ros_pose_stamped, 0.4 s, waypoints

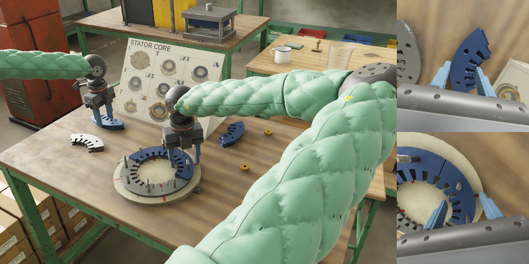R 743 46 37, 1 0 -100, 65 -76 0, 66. L 850 441 31, 0 0 -100, 100 -2 0, 49. Base. Camera 50 -356 677, 74 38 -56, 43 -90 -3
right_pose: {position: {x: 0.7432, y: 0.0459, z: 0.0374}, orientation: {x: -0.938, y: -0.347, z: -0.003, w: 0.001}}
right_gripper: {position: 0.0665}
left_pose: {position: {x: 0.8501, y: 0.4412, z: 0.0307}, orientation: {x: 0.716, y: 0.699, z: -0.001, w: 0.001}}
left_gripper: {position: 0.0494}
base: {forward: 0.0000, left: 0.0000, turn_left: 0.000}

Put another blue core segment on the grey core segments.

right_pose: {position: {x: 0.7440, y: 0.0467, z: 0.0551}, orientation: {x: -0.938, y: -0.347, z: 0.001, w: -0.002}}
left_pose: {position: {x: 0.8509, y: 0.4418, z: 0.0461}, orientation: {x: 0.716, y: 0.698, z: -0.001, w: 0.000}}
left_gripper: {position: 0.0394}
